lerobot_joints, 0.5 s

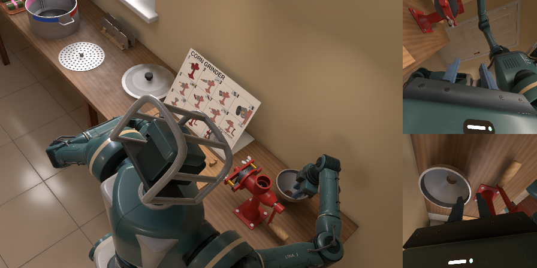R joints 77 28 -78 66 91 -86 96, 561 -142 936, -8 23 -97, -86 -51 -5, 30. L joints -27 48 18 110 140 -86 -32, 279 250 993, 1 -100 0, -52 -1 86, 46. Torso joints 424. Base. Camera -306 -402 2154, 49 42 -76, 74 -67 10
{"right_j1.pos": 77.1, "right_j2.pos": 27.6, "right_j3.pos": -78.2, "right_j4.pos": 66.1, "right_j5.pos": 90.6, "right_j6.pos": -86.4, "right_j7.pos": 95.6, "right_grip.pos": 27, "left_j1.pos": -26.7, "left_j2.pos": 47.6, "left_j3.pos": 17.6, "left_j4.pos": 110.2, "left_j5.pos": 140.0, "left_j6.pos": -85.5, "left_j7.pos": -31.5, "left_grip.pos": 42, "t1.pos": 423.6, "forward.pos": 0.0, "left.pos": 0.0, "turn_left.pos": 0.0}

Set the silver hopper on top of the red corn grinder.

{"right_j1.pos": 77.4, "right_j2.pos": 25.3, "right_j3.pos": -79.4, "right_j4.pos": 62.9, "right_j5.pos": 89.7, "right_j6.pos": -87.7, "right_j7.pos": 96.1, "right_grip.pos": 27, "left_j1.pos": -26.7, "left_j2.pos": 47.6, "left_j3.pos": 17.6, "left_j4.pos": 110.1, "left_j5.pos": 140.0, "left_j6.pos": -85.6, "left_j7.pos": -31.5, "left_grip.pos": 42, "t1.pos": 423.6, "forward.pos": 0.0, "left.pos": -0.1, "turn_left.pos": 0.0}
